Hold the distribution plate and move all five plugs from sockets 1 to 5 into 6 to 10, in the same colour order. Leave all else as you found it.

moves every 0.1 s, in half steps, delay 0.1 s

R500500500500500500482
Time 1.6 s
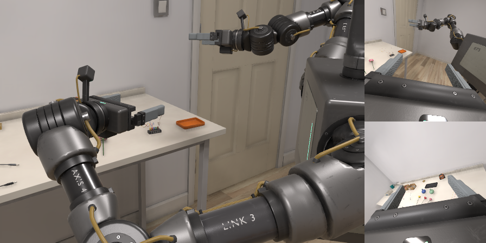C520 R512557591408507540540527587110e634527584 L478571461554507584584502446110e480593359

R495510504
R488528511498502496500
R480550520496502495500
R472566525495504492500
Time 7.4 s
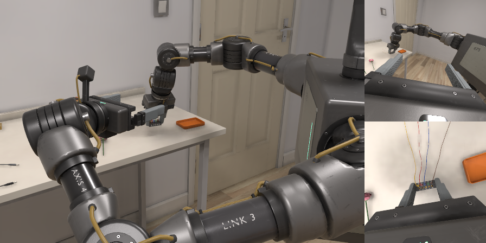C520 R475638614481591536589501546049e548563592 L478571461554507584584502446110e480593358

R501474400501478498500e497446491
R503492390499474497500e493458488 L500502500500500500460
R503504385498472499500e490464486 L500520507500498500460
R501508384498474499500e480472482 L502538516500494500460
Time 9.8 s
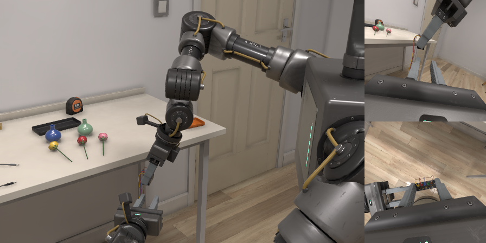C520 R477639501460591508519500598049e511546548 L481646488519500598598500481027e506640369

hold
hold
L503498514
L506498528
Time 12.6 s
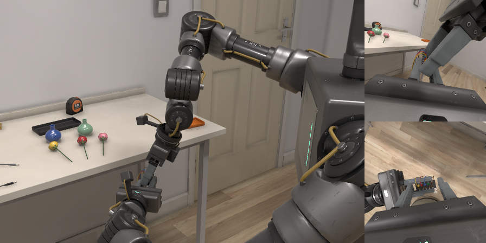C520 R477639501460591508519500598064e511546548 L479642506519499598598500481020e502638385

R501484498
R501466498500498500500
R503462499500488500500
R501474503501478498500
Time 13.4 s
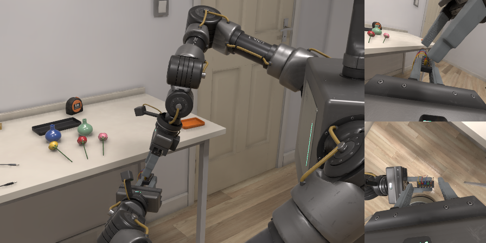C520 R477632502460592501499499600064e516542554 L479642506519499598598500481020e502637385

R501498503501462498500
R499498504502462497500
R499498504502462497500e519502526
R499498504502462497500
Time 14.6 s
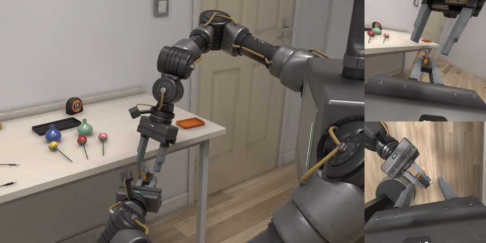C520 R478631504476595478427497569064e525546569 L479641506519499598598500481020e502638385

R501498506502464497460e503492499
R501498506502462497460
R501498506502462497460
R502498504502464497468
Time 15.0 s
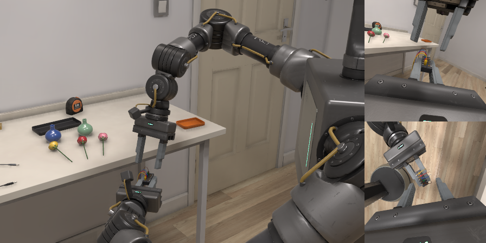C520 R478631505486595474410498544040e525545569 L479641506519499598598500481020e502638385

R502498504502470497500
R501498506501474498500
R502500504501480498500
R501498503501484498500
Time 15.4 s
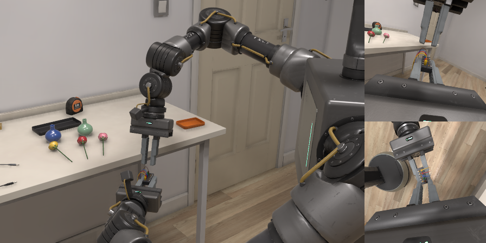C520 R478630506492596473404500526015e525544568 L479641506519499598598500481020e502638385

hold
hold
hold
hold
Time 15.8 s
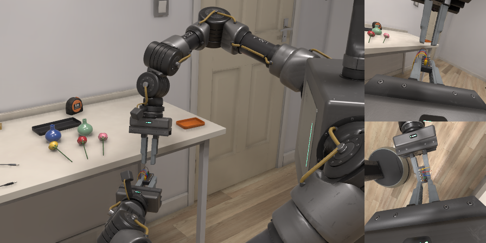C520 R478630507495596473402500519015e524544567 L479641506519499598598500481020e502638385

hold
hold
R502510501
R503518502
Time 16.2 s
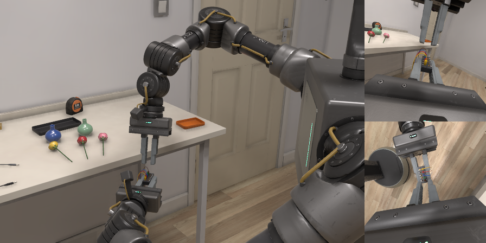C520 R478630507495596473402500519015e524544567 L479641506519499598598500481020e502638385

R502522501
R500518500
R501518498
R501518498
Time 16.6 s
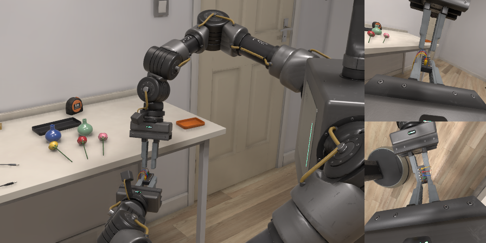C520 R479634507495596473402500519015e523547567 L479642506519499598598500481020e502638385

R502514501
R499508502
hold
hold
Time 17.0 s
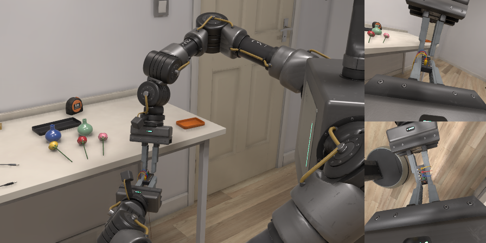C520 R479637507495596473402500519015e523548567 L479642506519499598598500481020e502638385

R501500498500500500485
hold
hold
hold
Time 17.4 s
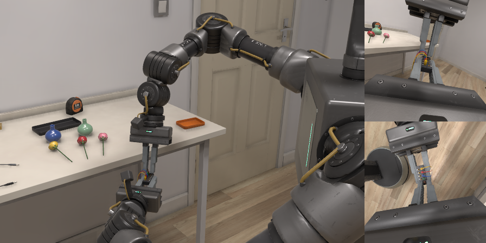C520 R479637507495596473402500519004e523548567 L479641506519499598598500481020e502638385

hold
hold
hold
R502494501
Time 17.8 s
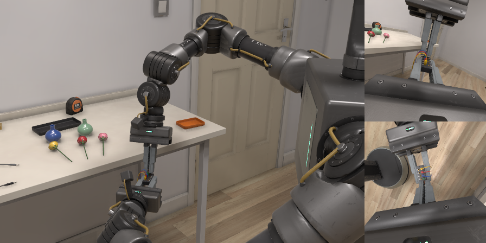C520 R479637507495596473402500519003e523548567 L479641506519499598598500481020e502638385

R502488501
R500484500
R500482500
R501484498
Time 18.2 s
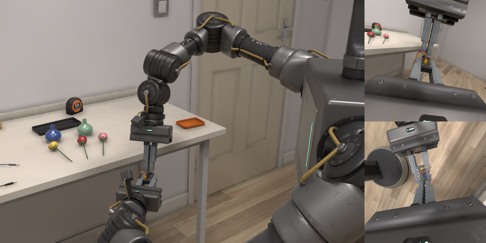C520 R479636507495596473402500520003e523547567 L479641506519499598598501481020e502638385

R503490499
R508496498
R511500498
R508506498
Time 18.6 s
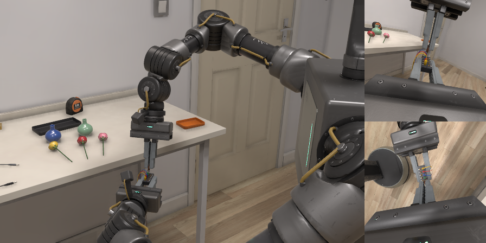C520 R479633507495596473402500519003e524546568 L479642506519499598598500481020e502638385

R506508499
R503506499
hold
hold
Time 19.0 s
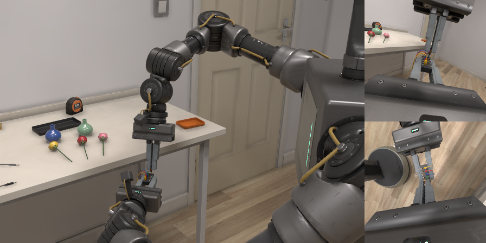C520 R481635506495596473402500519003e524547568 L479642506519499598598500481020e502638385

hold
hold
R498500499
R498502499
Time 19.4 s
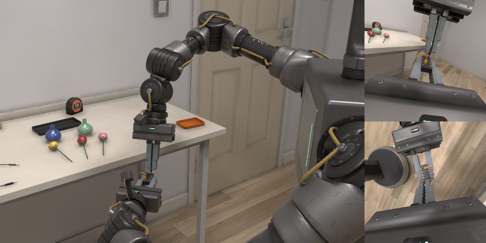C520 R481635506495596473402500519003e524547568 L479641506519499598598500481020e502638385

R500504500
R500508500
R500512500
R500518500
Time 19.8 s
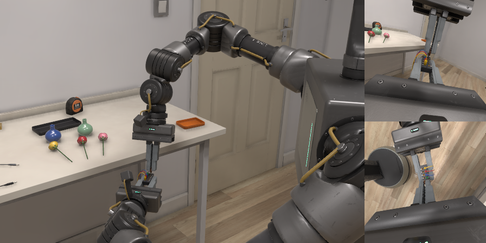C520 R480636506495596473402500519003e524548568 L479642506519500598598500481020e502638385

R502522501502500501500e495506497
R502520501
R502512501
R500500500
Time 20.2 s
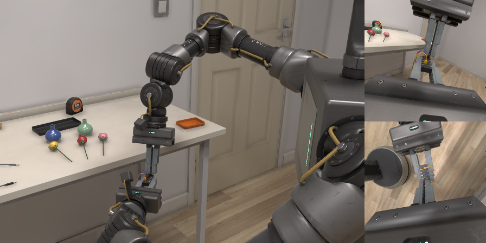C520 R480638506494596473402500519003e523548568 L479642506519500598598500481020e502638385

R500492500
R500496500
R501502498500500500500
R500506500
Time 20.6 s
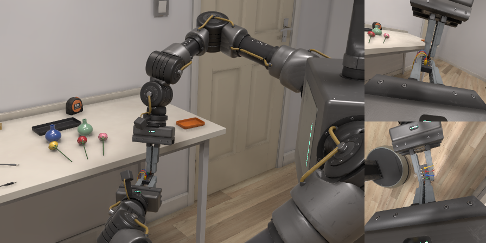C520 R480637506495596473402500519003e523547568 L479641506519499598598500481020e502638385

hold
hold
hold
hold
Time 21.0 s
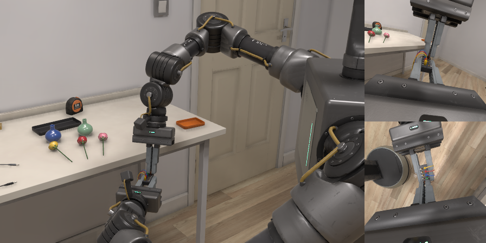C520 R480637506495596473402500519003e523548568 L479642506519500598598500481020e502638385

R500502500500500500511
hold
hold
hold
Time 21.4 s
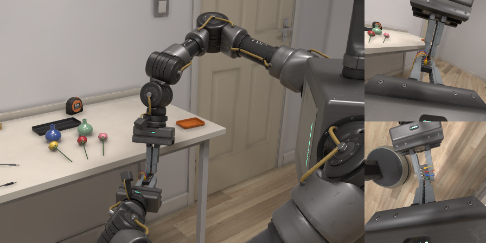C520 R480637506495596473402500519009e523548568 L479641506519499598598500481020e502638385

R500494500
R501476498
R501464498
R499464494
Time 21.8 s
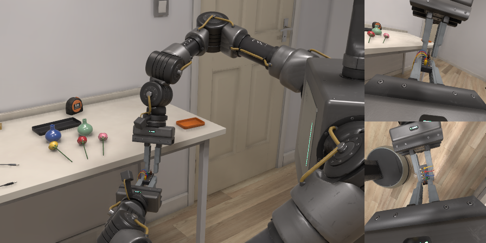C520 R480636506495596473402500519014e524547568 L479641506519499598598500481020e502638385

R495476485
R490486472
R486494462
R484500459
